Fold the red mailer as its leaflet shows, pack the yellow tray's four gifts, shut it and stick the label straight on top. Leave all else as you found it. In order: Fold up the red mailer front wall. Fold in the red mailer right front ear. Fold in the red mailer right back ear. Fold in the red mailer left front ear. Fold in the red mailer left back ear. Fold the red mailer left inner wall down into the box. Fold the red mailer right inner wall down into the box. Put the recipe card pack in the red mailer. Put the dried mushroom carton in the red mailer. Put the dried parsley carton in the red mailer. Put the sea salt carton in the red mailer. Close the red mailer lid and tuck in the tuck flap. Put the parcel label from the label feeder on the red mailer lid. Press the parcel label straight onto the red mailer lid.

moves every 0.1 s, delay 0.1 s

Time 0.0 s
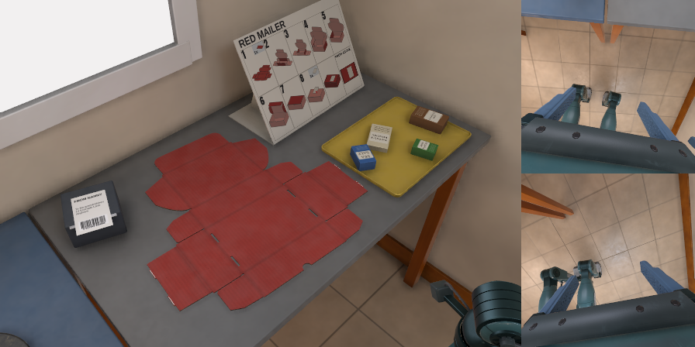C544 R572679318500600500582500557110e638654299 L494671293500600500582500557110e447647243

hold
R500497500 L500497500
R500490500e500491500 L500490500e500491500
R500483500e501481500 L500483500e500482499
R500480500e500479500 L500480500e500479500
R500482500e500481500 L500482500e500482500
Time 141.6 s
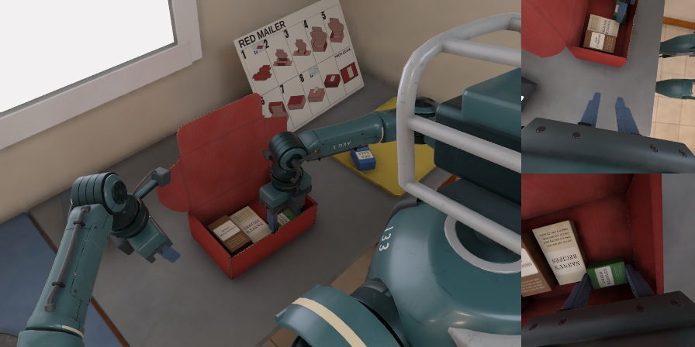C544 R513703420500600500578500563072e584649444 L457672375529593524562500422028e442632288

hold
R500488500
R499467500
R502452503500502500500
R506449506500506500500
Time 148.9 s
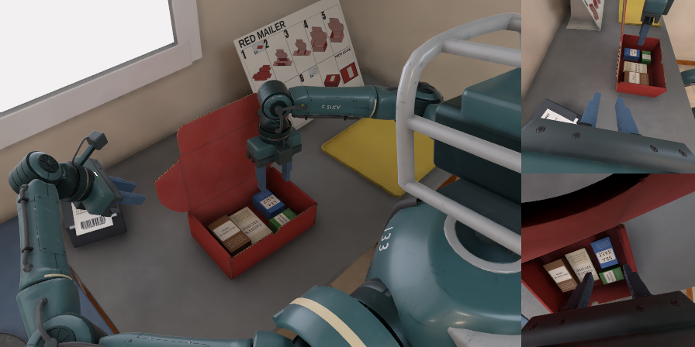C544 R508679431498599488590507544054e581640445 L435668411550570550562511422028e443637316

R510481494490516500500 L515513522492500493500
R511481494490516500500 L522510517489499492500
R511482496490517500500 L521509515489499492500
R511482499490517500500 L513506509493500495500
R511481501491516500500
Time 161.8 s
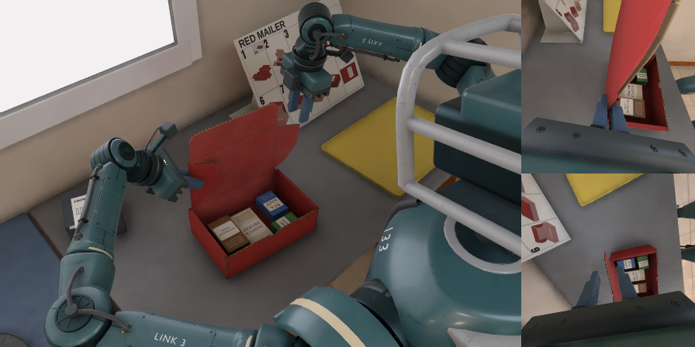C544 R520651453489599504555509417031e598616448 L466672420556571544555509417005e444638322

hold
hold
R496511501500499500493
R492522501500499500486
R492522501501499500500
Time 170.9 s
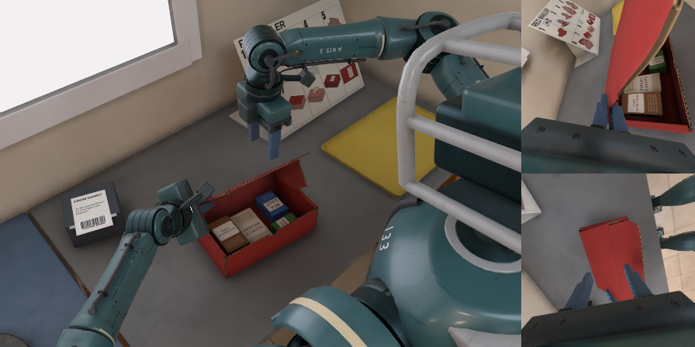C544 R498648419499600502557502418056e571599432 L472677412533554577541566437005e443643295

hold
R500500501
R500500499
R499504492
R498507484
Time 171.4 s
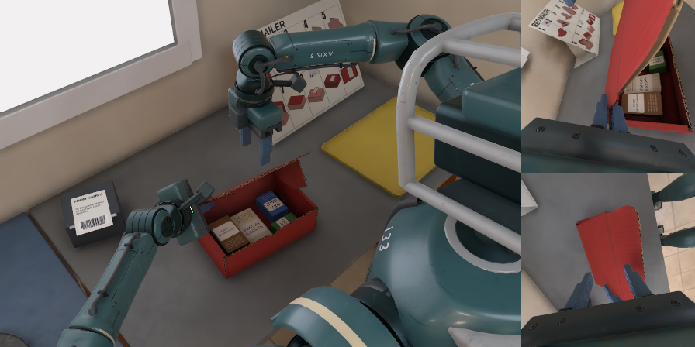C544 R497649417499600502556502417056e570599432 L472677412533554577541566437005e443643295

R500510481501500501500
R503512483503500502500
R504515487504500503500
R504518490505500504505
R503522494506500505500
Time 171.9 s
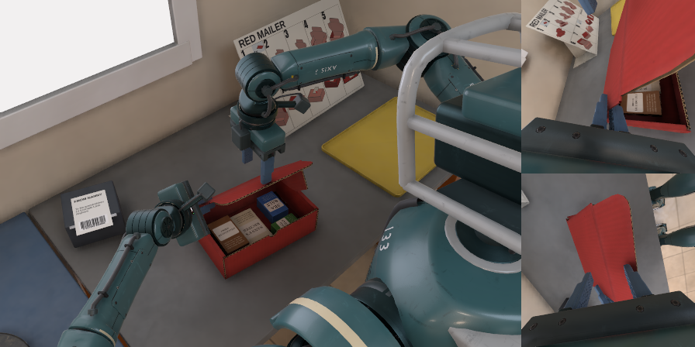C544 R498655410496600507556508418056e571599432 L472678411533555577540566436006e443644295

R501523498506500504500
R500515500504500502496
R499507501
hold
R499502501500500501500
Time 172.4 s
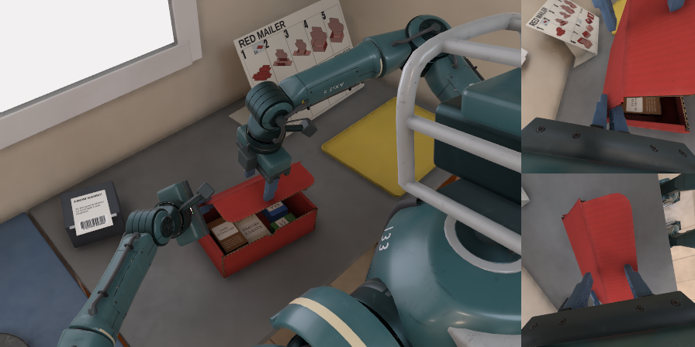C544 R499662409491599513556516419057e571599432 L471678412533555577540566436006e443643295

hold
hold
R497510503505501503504
R495518505509502506490
R494520506510502507500
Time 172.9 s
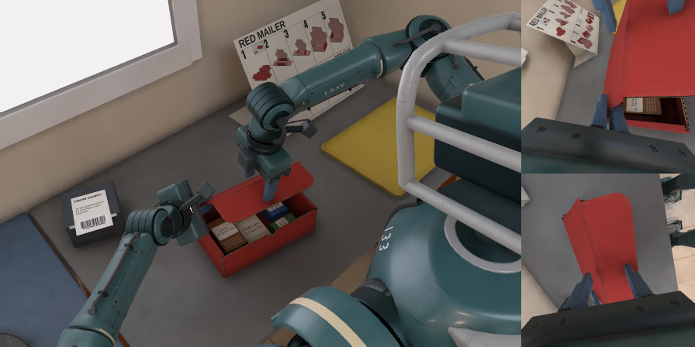C544 R498665409488597519554523419058e570599432 L471678412532555577540566436006e443643295

R493519509509501507475
R492516512509500506500
R493515512507500504500
R496511508504500502500
hold
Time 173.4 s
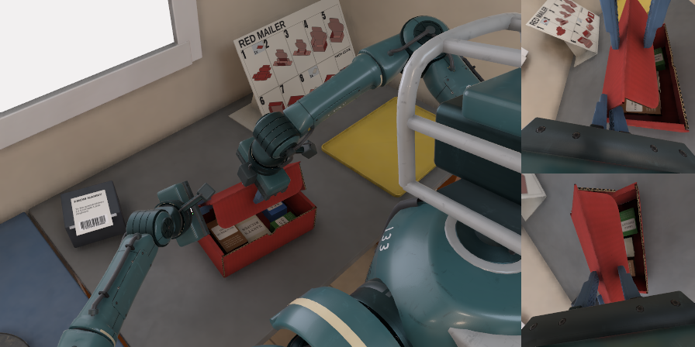C544 R495670414478592533551539423036e569599431 L471678412532555577540566437006e443643295

hold
hold
R500506502499501500494
hold
R501506501
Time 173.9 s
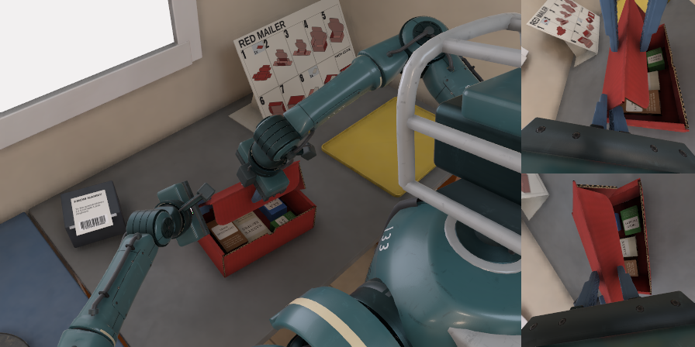C544 R494670414478592533550540423032e569599431 L471678412532555577540566437006e443643295

hold
L501497500500500498518
hold
hold
hold
hold
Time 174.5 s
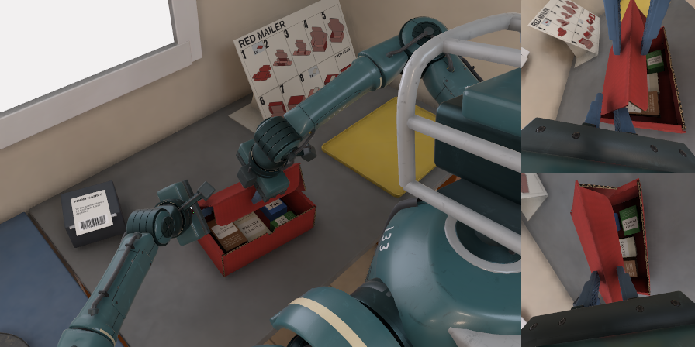C544 R495671414478592533550540423032e569600431 L472677412533554577541566437024e443643295

hold
L496494492
L489483476
R502506500503500501500 L480479466
R504513496509500505500e494494493 L473484466e506488464
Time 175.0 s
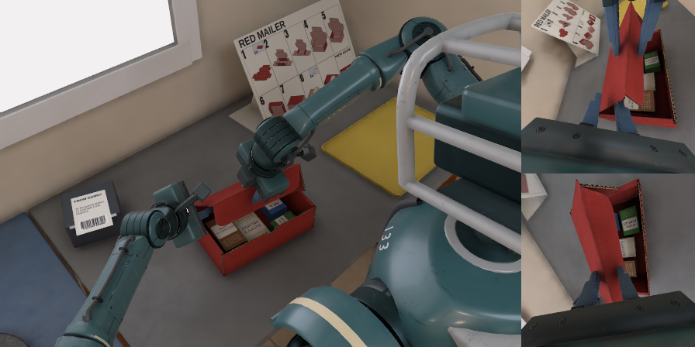C544 R495671414478592533550540423032e569600431 L468672405532554578542566437024e444641285

R504517494514500509500 L469491468e507489470
R504518494515500510500 L467493470500501500500
R504518495514500510500 L474495477
R503518495514500510500 L488498489
R502515496511500507500
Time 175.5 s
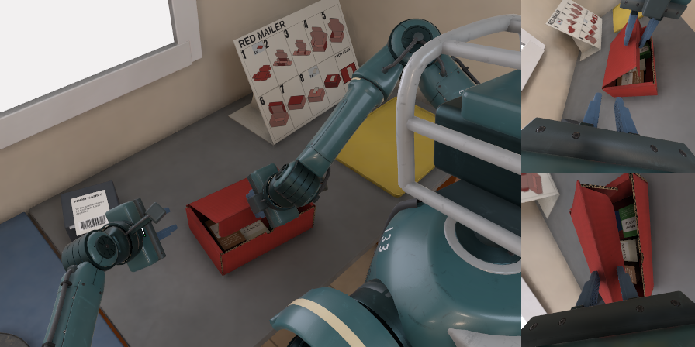C544 R497681411462573557539568439032e560599424 L454668389533554577541566437024e447637273

R501507498505500503500
L500500501
hold
L500500500
hold
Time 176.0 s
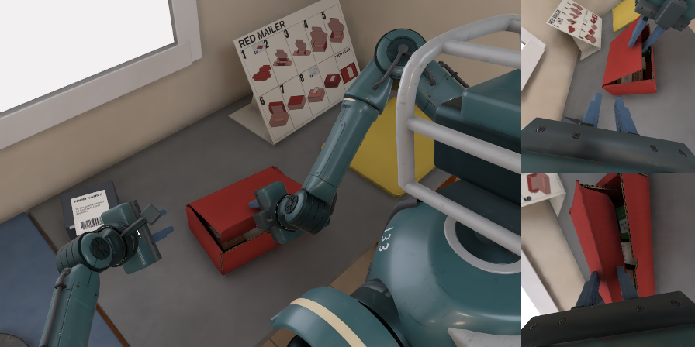C544 R497683410460569560537572442032e558600422 L454668390533554577541566437024e447637273

R501500499497500498511 L502500499496498501506
R503500496493500495500 L505501498490495503500
R504501495490500492518 L506500497486493505500
R502502498487500491500 L506500496484492505500
R501503498485500490507e511502512 L506500496484492505500
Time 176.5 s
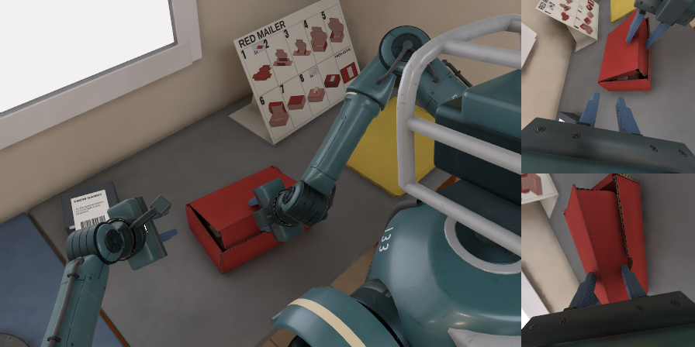C544 R499683408467579552543562434051e562600426 L456668389524567570543557430030e446635276

R503503497484500490500 L506500496484492506500
R503503496484500490504 L507499496484492506500
R504504495484500489500 L507499496485492506500
R503506496484500489500 L506499496485492505500
R504510496484500489500 L506499495484492505500
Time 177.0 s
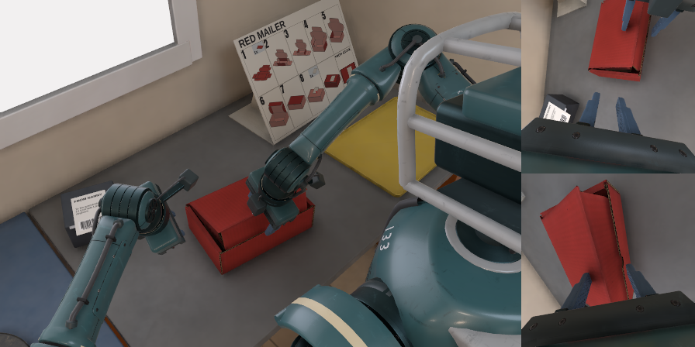C544 R500683407483595526552531420063e566604432 L459667386507586550549540423030e443631288

R504515496483500489500 L507499495484492505500
R504521496482500488500 L507499496484492505500
R504527497485500489500 L506498496484492505500
R504534497490499492500 L506498496484493505500
R505538496 L503499497488494504500
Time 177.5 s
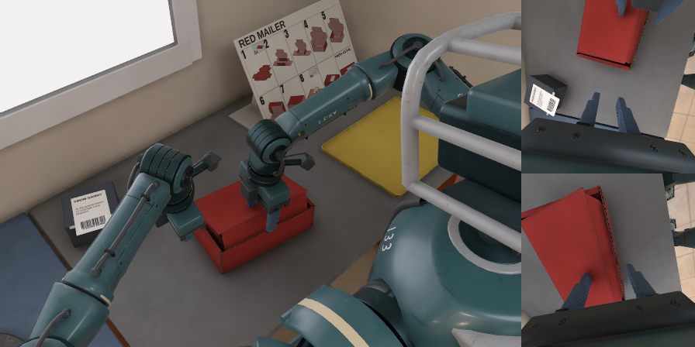C544 R500681406495600506554507416062e567609434 L464666383493597522558522422030e442626304

R498502502499500499500 L495504504504502498500
hold
hold
R502503499497500499500
hold
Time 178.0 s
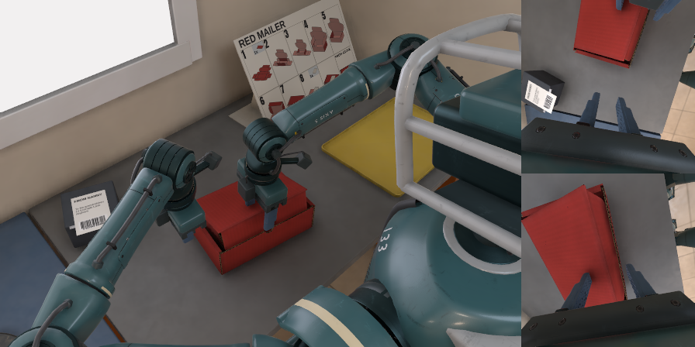C544 R499681407494600506554508416062e567609434 L463666384493597523558522422030e441627302

R501503499
R501502499
R501501500
R501500500
R500498500
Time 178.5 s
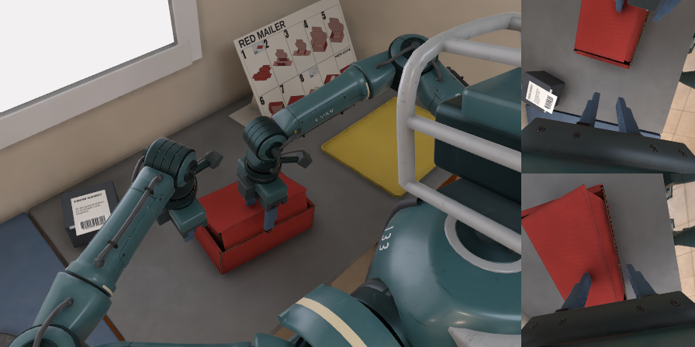C544 R499681407495600505554507416062e567609434 L463666384493597523558522422030e441627302

R500495500
R499494501
R499495502
hold
R500499500
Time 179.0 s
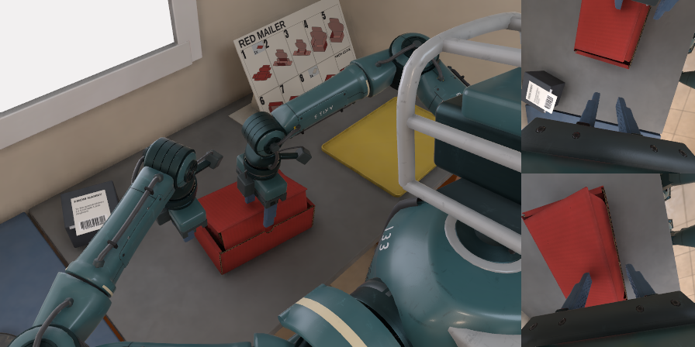C544 R499679407495600505554507416062e567608434 L463666384493597523558522422030e441627302

hold
R500500500
R503501502501500501503 L500501500501498499534
R516503511505499502503 L500504501503492498500
R528504518508499504493 L501506501505486497500
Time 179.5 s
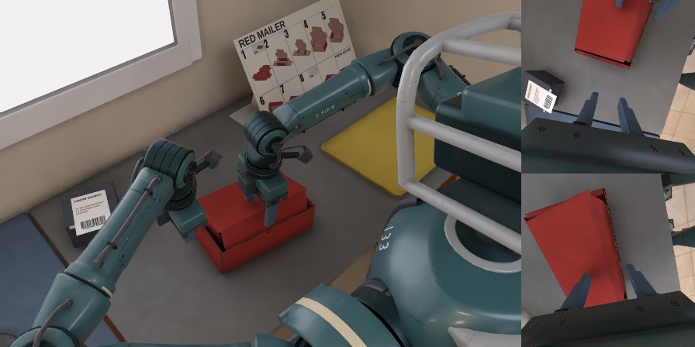C544 R503679410493599510554512417065e570607436 L463668384493597525565523427049e441627301

R528505518510500506500 L502507501506483496500
R521505514511500506491 L501507501507483495500
R510505507511499506500 L500508500507483495500
R502505503510500506500 L501508501506483496500
R499503500506500504500e496493496 L501508501506483496500
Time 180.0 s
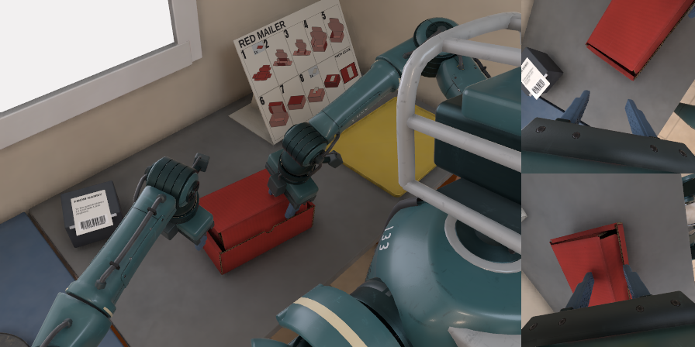C544 R510682415482594528552534421053e578603438 L464671384492594534586524455064e441630297

R499501500 L500508501507483495500
L501508500507483495500
R500501500500500500500 L501507501506482495500
L501507501506483496500
L500507501506483496500
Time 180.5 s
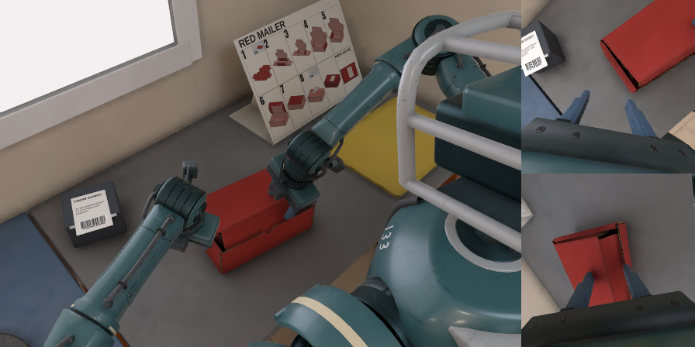C544 R510682415481594529551535422053e578602438 L464675385487590542597520485064e442633293

L500508501506483495500
L500507501507483495500e501502497
L501507501507483496500
L501507501507483496500
L501508501506483495500
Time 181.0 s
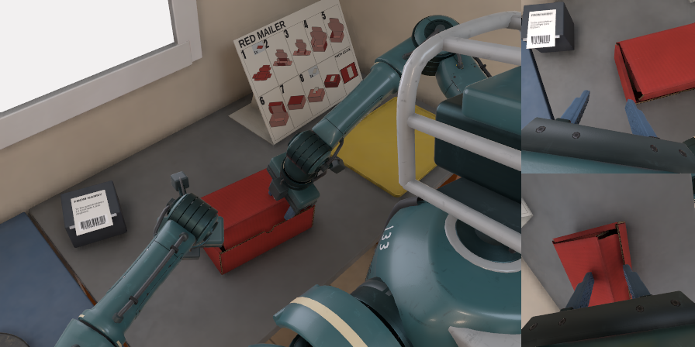C544 R510682415481594529551535422053e578602438 L465679385480586548597512519064e442636292

L500507502506482495500
L501507502506483496500
L501509502506484496500
L503515504505486496500
R500500500502500501496 L504520505504489497500
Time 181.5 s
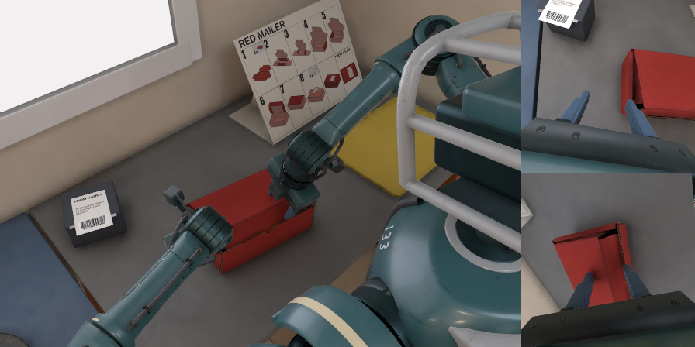C544 R510682415481594529551535422053e578602438 L465684387472583549587500549064e442640295

R500502502506500504500 L504518504503494499500
R499504502511500506494 L503513502
R498503502513500508500 L501506501500500500500
R498503501512500508493
R498502503512500508500
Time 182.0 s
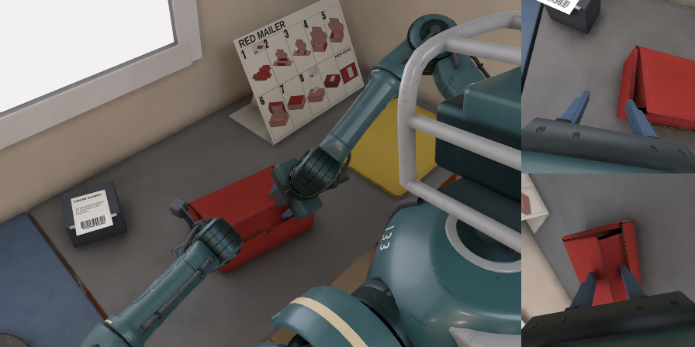C544 R510683416469582548545557431038e574600435 L467689388471581550584497554064e443644297

R498503504511500507500
R498502503507500504500
L500504500
hold
hold
